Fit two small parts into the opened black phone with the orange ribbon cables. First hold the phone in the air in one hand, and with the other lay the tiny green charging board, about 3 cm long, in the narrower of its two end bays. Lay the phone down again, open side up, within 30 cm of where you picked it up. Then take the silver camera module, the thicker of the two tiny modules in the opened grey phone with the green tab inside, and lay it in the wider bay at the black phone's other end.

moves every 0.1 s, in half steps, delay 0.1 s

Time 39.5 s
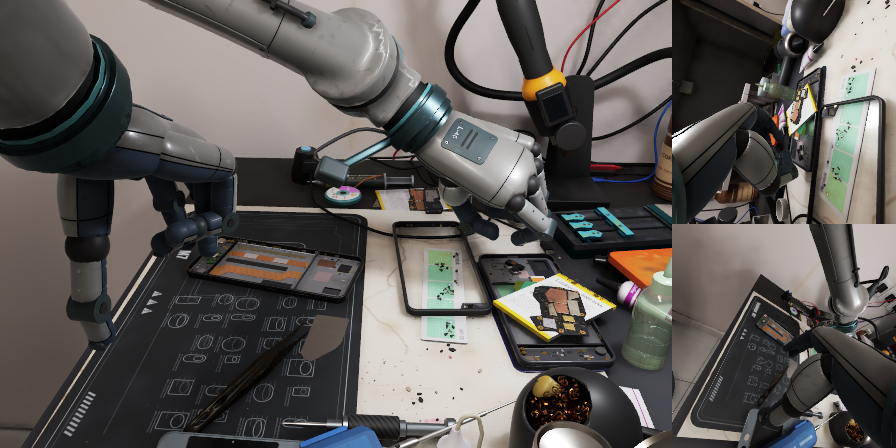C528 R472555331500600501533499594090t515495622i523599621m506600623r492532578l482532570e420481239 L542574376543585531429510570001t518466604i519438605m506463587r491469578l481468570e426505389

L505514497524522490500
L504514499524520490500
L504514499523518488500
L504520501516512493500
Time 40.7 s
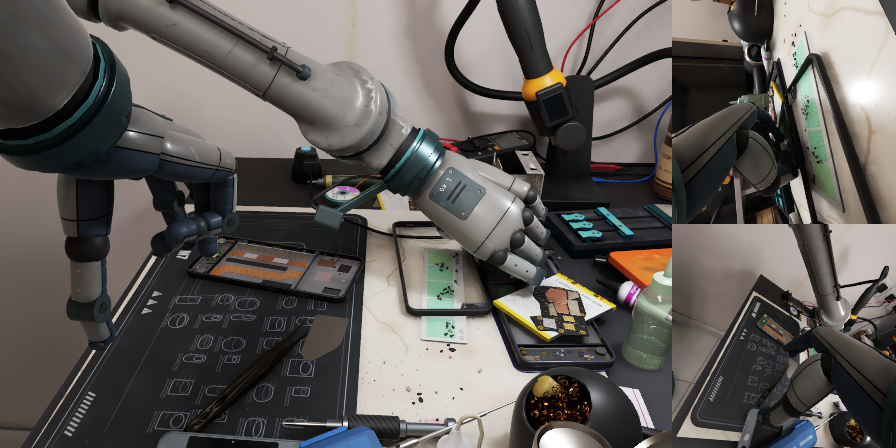C528 R472555331500600501533499594090t515495622i523599621m506600623r492532578l482532570e420481239 L544581376559570540446498584001t518466604i519438605m506463587r491469578l481468570e427511391

hold
hold
L500502500
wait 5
L500502500
hold
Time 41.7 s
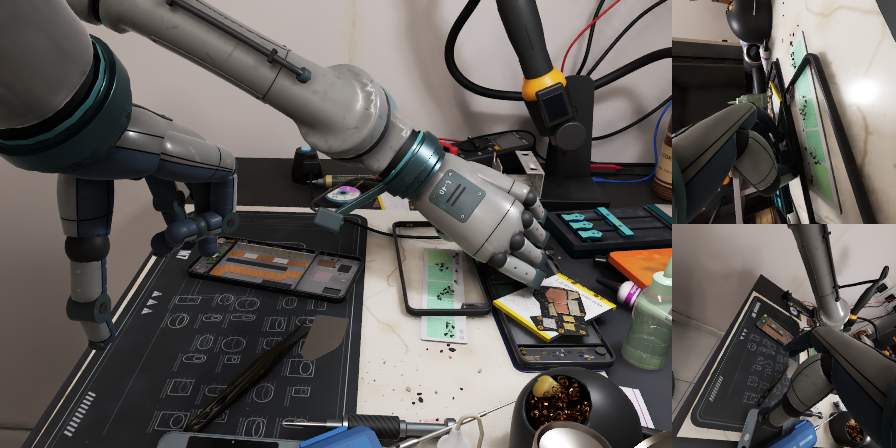C528 R472555331500600501533499594090t515495622i523599621m506600623r492532578l482532570e420481239 L544582376559570540446498584001t518466604i519438605m506463587r491469578l481468570e427511391

hold
L500502500
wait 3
Lt500495500i501505499
hold
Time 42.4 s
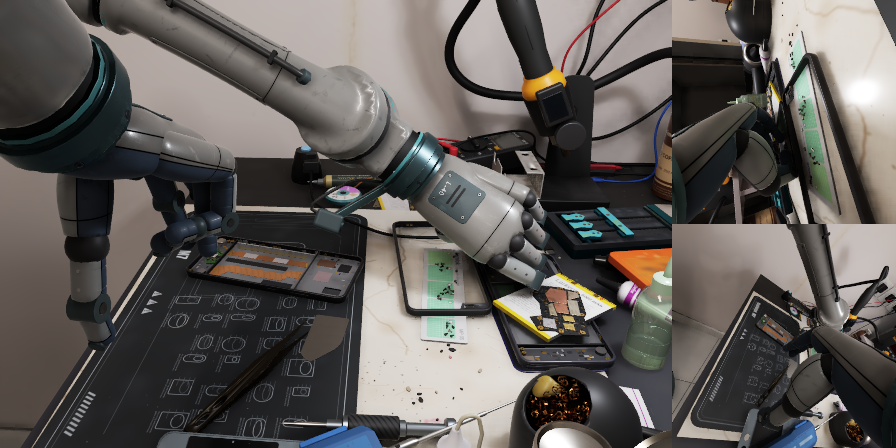C528 R472555331500600501533499594090t515495622i523599621m506600623r492532578l482532570e420481239 L544582376559570540446498584000t518465604i519439604m506463587r491469578l481468570e427512391

hold
Li500504499
Lt500499500i500504499
Lt500498500i501504499
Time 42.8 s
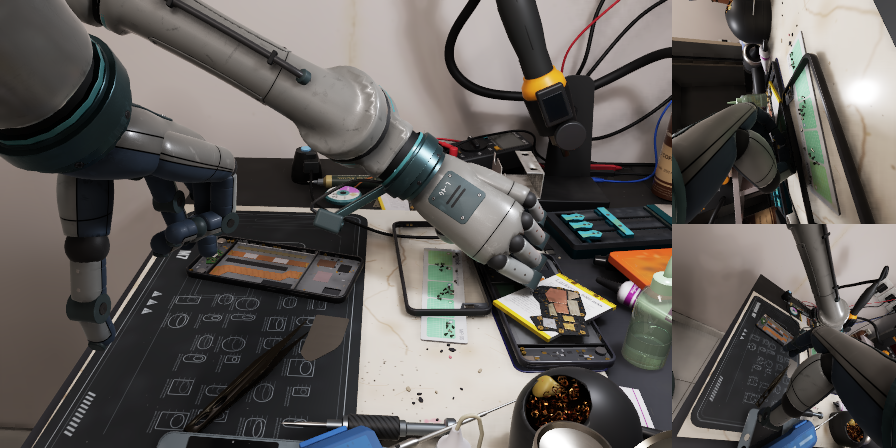C528 R472555331500600501533499594090t515495622i523599621m506600623r492532578l482532570e420481239 L544582376559570540446498584000t518461604i519445603m506463587r491469578l481468570e427512391

Lt500498500
Lt500497500i500502500
hold
Lt500497500
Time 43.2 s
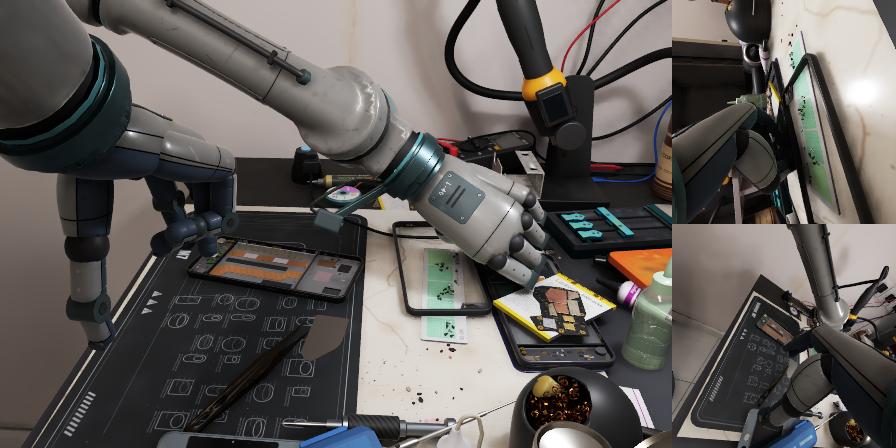C528 R472555331500600501533499594090t515495622i523599621m506600623r492532578l482532570e420481239 L544582376559570540446498584000t517459604i520447603m506463587r491469578l481468570e427512391

hold
Lt500501499i500502499
Lt501500498i501503498m500501497r500501497l501500498
Lm500502496r500501496l501501497
Lm500502496r500501496l501501496
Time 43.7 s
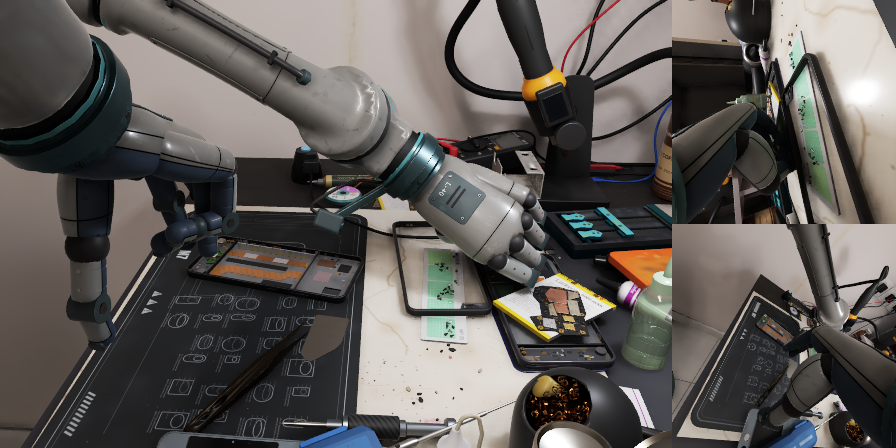C528 R472555331500600501533499594090t515495622i523599621m506600623r492532578l482532570e420481239 L544582376559570540446498584000t517460604i520448602m506464585r492469576l482468568e427512391

Lm500502496r500501496l501501497
Lt500498499m500501496r500501496l501500498
Ll501500498
Li500502499m500500497r500500497
Lt500497498i500503498m500501497r500500497l501500498
Lm500501496r500500496l501500498
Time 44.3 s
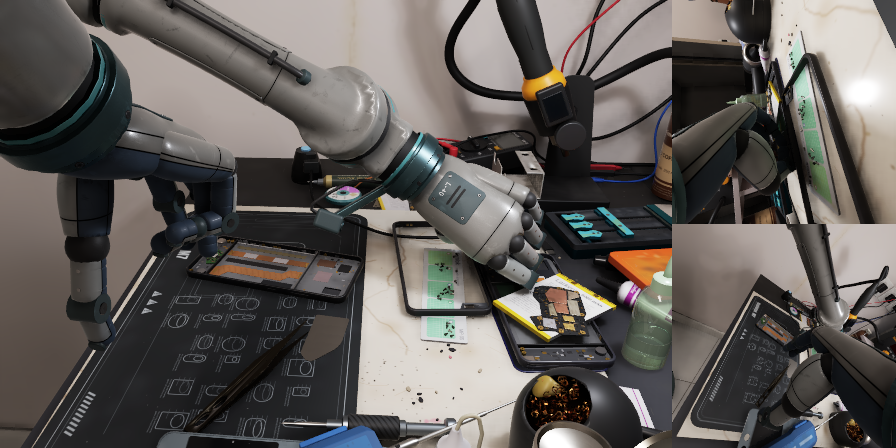C528 R472555331500600501533499594090t515495622i523599621m506600623r492532578l482532570e420481239 L544582376559570540446498584000t517460603i520448602m507466578r492471571l483469563e427512391

L500498500498498502500l501500498
L502490500489492506500t501499499i500500499m500500501r499500500l501500501
L502480500480484508500t500504502i499494502m500498505r500500504l500499506
L502478500475478512500t500506502i498491502m500497506r500500506
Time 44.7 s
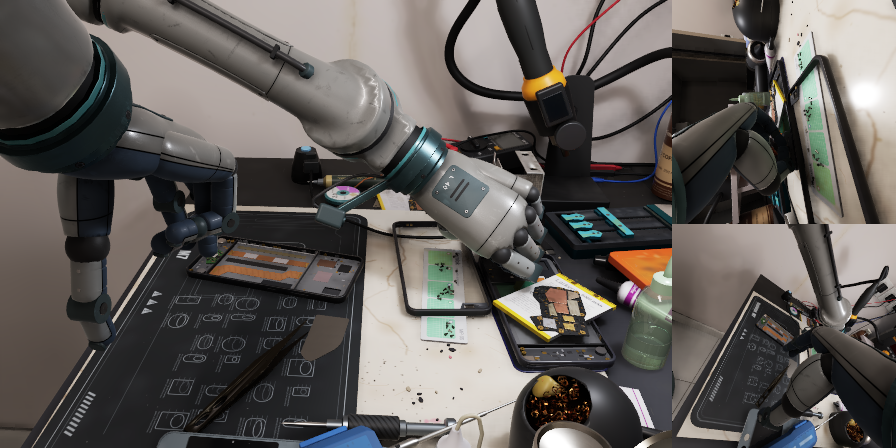C528 R472555331500600501533499594090t515495622i523599621m506600623r492532578l482532570e420481239 L544580376554576537440503580000t518460603i520447602m507466578r492471571l483469563e427511390

L502478500475478512500t500506502i499492502m500498506r500500505l499499505
L502480500475478512500t500503500m500499503r499499503
L504480503475478512500t500501499m500499503l500499502
L502480502473478511500r500499501l500499502
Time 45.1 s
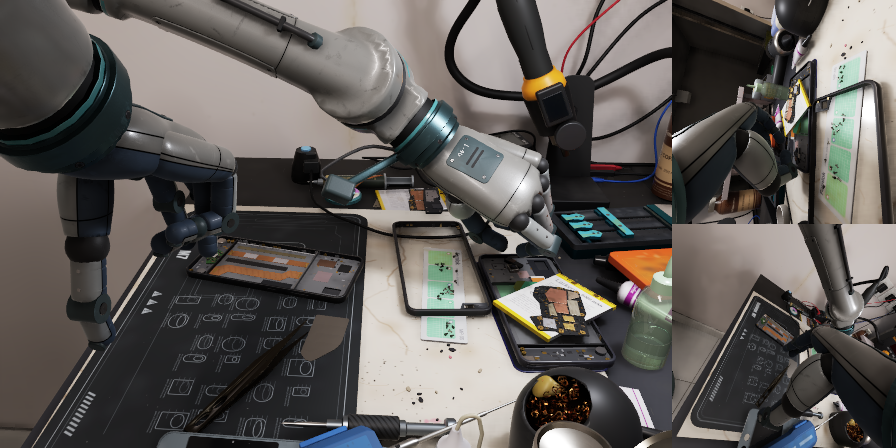C528 R472555331500600501533499594090t515495622i523599621m506600623r492532578l482532570e420481239 L544575376539588528425512566000t517466604i519439604m507464584r491470577l482468568e427511388

L500480502473478511500m500500502r500499502
L500480502475478512500r500499501
L498480502475480512500m500500502l501500501
L496482501475480512500l501500501
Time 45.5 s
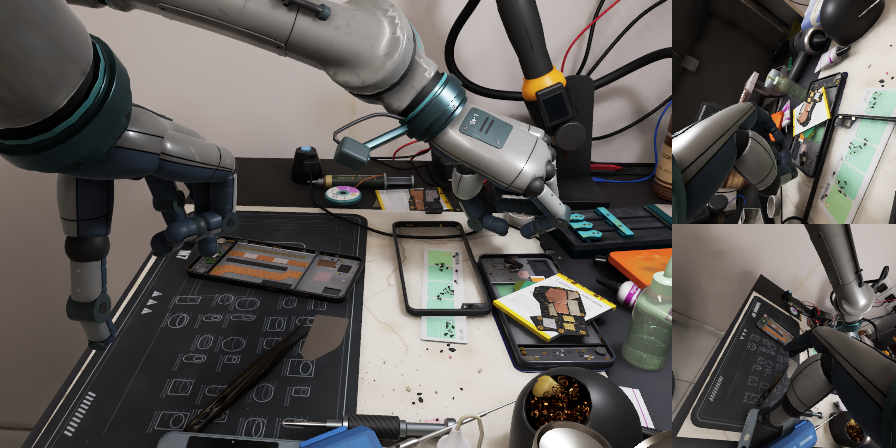C528 R472555331500600501533499594090t515495622i523599621m506600623r492532578l482532570e420481239 L544572375529594517416516552000t517466604i519439604m507464586r491469578l482467570e427511387

L495482503477480512500
L496490499486488508500
L498498500496496501500
hold
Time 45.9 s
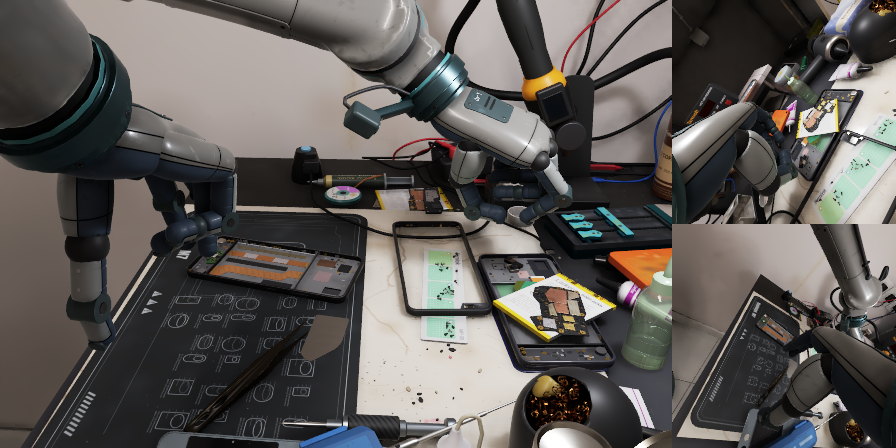C528 R472555331500600501533499594090t515495622i523599621m506600623r492532578l482532570e420481239 L543570375522597509410517541000t517466604i519439604m507464587r491469578l482467570e427510388

L500500500500500500500
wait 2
Rm500500499
Ri499501500m500495500
Rt500498500i497502499m498480497
Rt500496500i494503499m498454485
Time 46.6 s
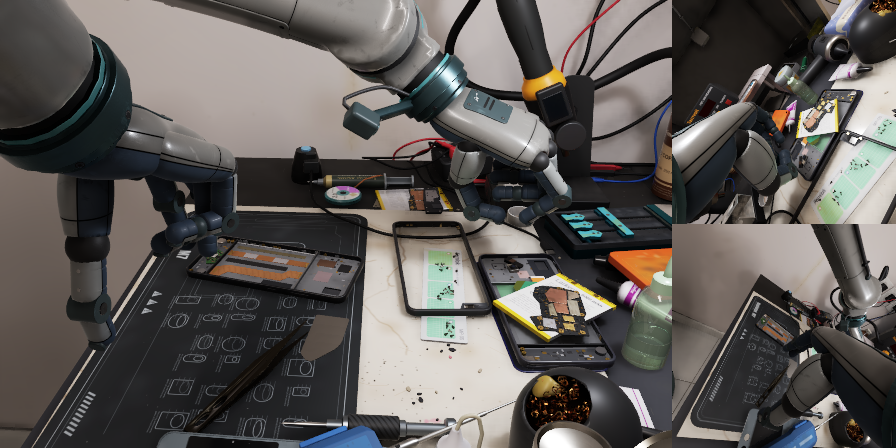C528 R472555331500600501533499594088t515495622i523600620m506596623r492532578l482532570e420481239 L543570375522597509410517541000t517466604i519439604m507464587r491469578l482467570e427510388

Rt500496499i494503498m500448472
Rt500497500m502461467
hold
Rt500499500m501494490
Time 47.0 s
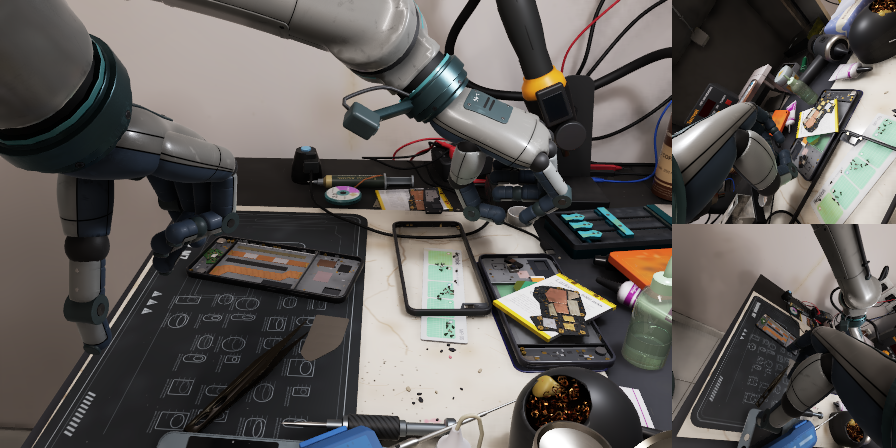C528 R472555331500600501533499594066t515490622i516603619m506539593r492532578l482532570e420481239 L543570375522597509410517541000t517466604i519439604m507464587r491469578l482467570e427510388

hold
Rt500506500i499495502 L498496502
Rt500512500i499489503 L480480508498498502500
R504500503500502500500t500512500i499489503 L460462519497494504500
